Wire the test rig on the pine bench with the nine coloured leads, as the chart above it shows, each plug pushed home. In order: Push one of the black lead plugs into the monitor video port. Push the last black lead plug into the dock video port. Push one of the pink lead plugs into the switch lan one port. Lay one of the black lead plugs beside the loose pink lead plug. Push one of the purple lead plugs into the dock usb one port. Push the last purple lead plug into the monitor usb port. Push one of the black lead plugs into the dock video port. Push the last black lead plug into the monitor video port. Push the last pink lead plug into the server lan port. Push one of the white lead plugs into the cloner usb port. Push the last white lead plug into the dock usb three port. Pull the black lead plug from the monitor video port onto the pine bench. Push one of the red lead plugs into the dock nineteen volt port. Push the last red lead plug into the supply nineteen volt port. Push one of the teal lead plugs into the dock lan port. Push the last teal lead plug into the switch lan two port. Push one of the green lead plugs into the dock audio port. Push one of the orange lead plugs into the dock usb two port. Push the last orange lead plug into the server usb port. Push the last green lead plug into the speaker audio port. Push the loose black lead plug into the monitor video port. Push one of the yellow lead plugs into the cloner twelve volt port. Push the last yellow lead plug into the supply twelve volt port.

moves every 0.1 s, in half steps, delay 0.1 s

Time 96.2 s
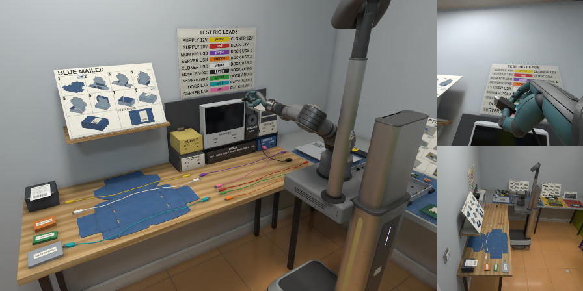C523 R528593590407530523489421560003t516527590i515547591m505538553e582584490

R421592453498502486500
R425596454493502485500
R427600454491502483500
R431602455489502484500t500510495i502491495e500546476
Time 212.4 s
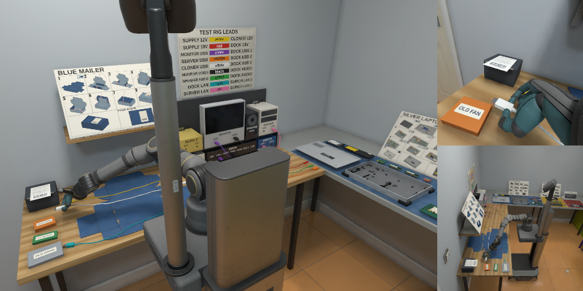C523 R336678494449582474454500589005t515526590i515550592m506537553e446609492

R596482540500524500500t501510496i502491495m500501499
R617490552500524500500t501511495i502490494
R624496557500526500500t501513494i502488493
R626496559500526500500t501515492i503486491
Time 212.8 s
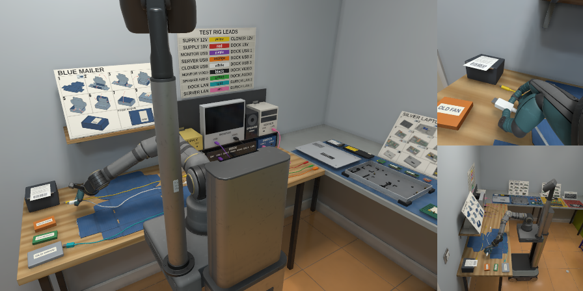C523 R354675502445582482468499595005t515526590i515550592m506538552e458602500

R626496559498526500500t502517491i504484490
R626496559498526500500t502519489i504482488
R626496559500528498500t502521487i504481486
R624496557500528498500
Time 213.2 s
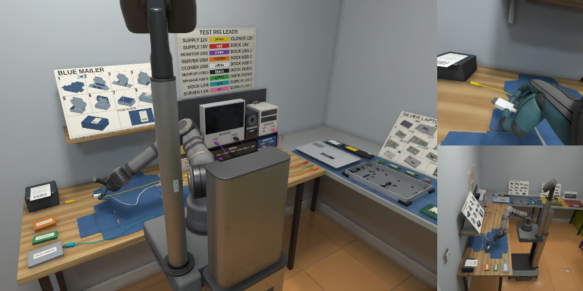C523 R376675513443581491484500599005t515526590i515550592m506538552e474597505

R624496557500528498500i504481486
R624498559500526500500e598484505
R625498561500526500500e604496502
R623498561500528500500e609510499
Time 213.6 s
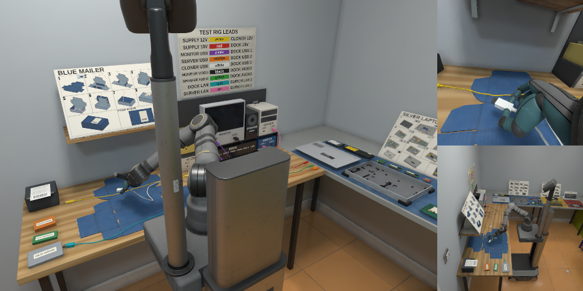C523 R397674523442581500500500600005t515527591i516551592m506538552e491594506

R621496562500528498500e606512491
R619498564500528498500e596506483
R618498568500528500500e587498476
R614500571500530500500t502517490i503484489e587508474
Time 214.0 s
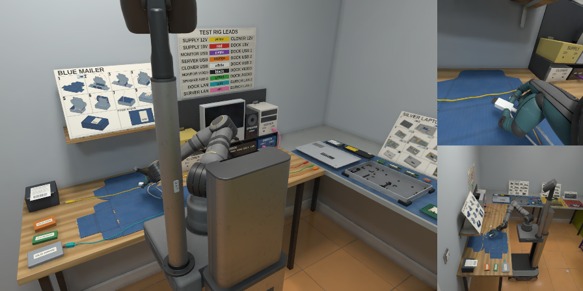C523 R418674535443582510517500599005t516527591i516551592m506538552e509595504

R614500571500532500500t501512493i502487492m500501499e580512471
R613500573500532500500t501509495i502490494
R613500573500532500500
R611498576500530500500m500500501
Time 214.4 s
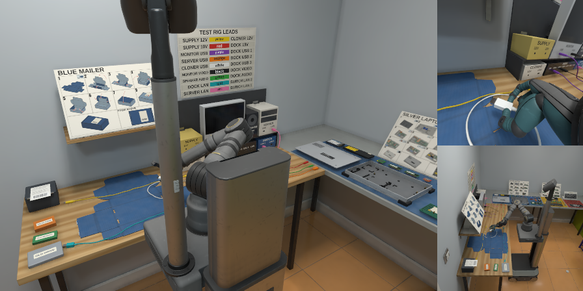C523 R439673548446581521536500593005t516527590i517550592m506539551e522596498

R611500574500530498500
R611500576500530498500
R611500574500532500500
R609500576500532500500
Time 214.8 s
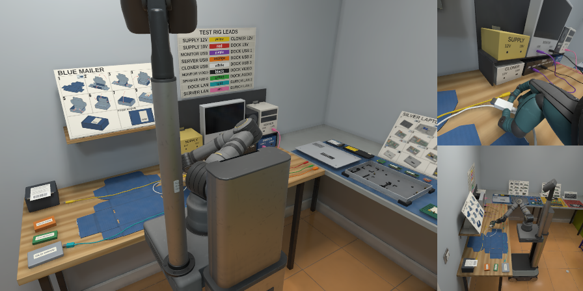C523 R458673561451582530552500585005t516526590i517550592m506538552e528595494

R607504576500534500500
R594514581500536498500
R574524582500538500500
R548534585502540500500t501510496i500489494
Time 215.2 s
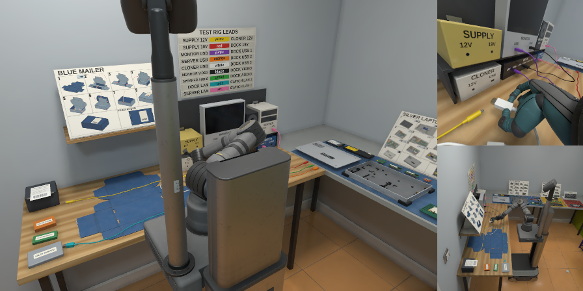C523 R476675576458582539569501572005t516526590i517550592m506538552e529597494

R529542584502540500500t502513494i501488492
R513542575500536498500t502515493i502486491
R503536562500530498500t502517491i504485490
R493524550500520498500t502519489i504483488
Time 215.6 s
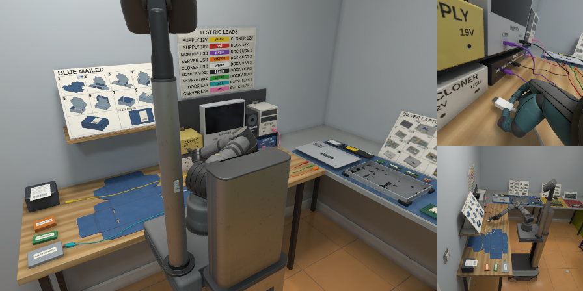C523 R480683590468582547583501555006t516526590i515550591m506538552e521606502

R487514541502512500500t502521488i505481487
R484508535502506500500
R483506529t502519489i504483488
R486504523t501515492i503486491m500500499
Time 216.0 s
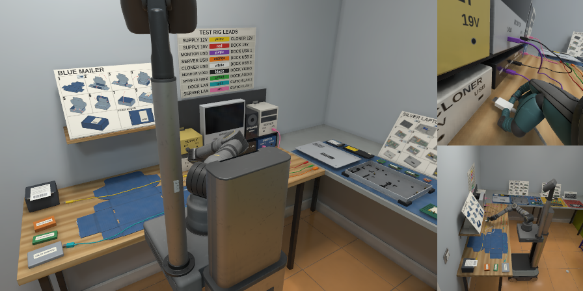C523 R478685596471582550586500550005t516526591i515550592m506538552e514611505

Rt500511495i502490494
R497500505t500509495i502491495
hold
Rm500500501
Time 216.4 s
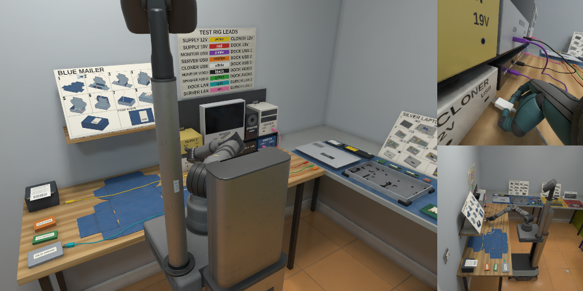C523 R477685598471582550586500550006t516526590i516550592m506538552e513612506

hold
hold
R498500502500496500500
R496500503500494500500
R495500507500490500500
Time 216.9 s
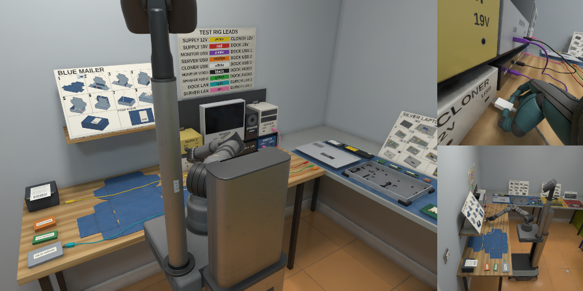C523 R477685598470582550586500551006t516526590i516550592m506539553e513612506

R493500507500490500500
R494500511
R492500512500496500500
R492500514500498500500
